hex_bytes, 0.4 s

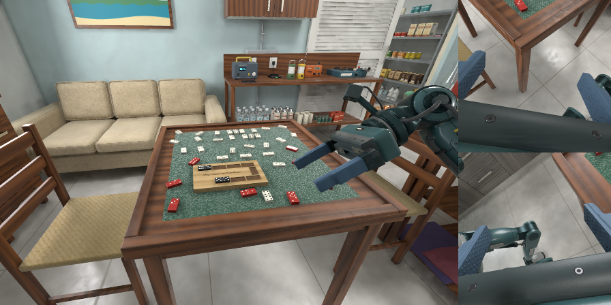R 148 211 310, -84 52 -12, 5 29 96, 110. L -349 244 169, 48 59 65, 76 10 -65, 110. Base. Head -12 29. Camera 475, 0 48 87, 100 0 0

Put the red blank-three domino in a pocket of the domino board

800800800800800800000800800800800800800000A984FA869800800
